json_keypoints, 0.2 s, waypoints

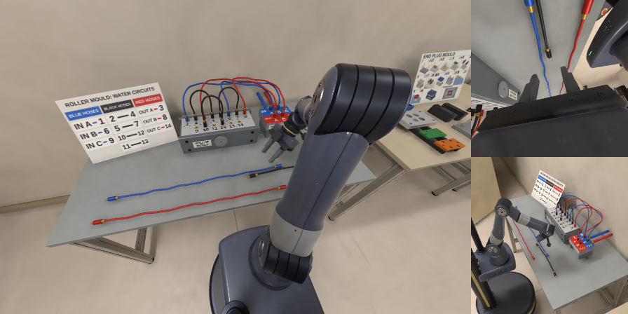R 402 -79 927, -12 54 -83, -98 -21 0, 46. Base. Head -11 50. Camera 16 138 1425, 62 -13 -77, -20 -98 0
{"arm": {"points": [416.2, -144.0, 1026.8, 434.3, -72.5, 926.5, 369.6, -86.4, 926.8]}, "base": [0.0, 0.0, 0.000], "head": [-0.199, 0.881]}

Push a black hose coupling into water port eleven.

{"arm": {"points": [398.5, -169.0, 997.5, 423.1, -89.6, 904.8, 357.2, -96.4, 905.3]}}
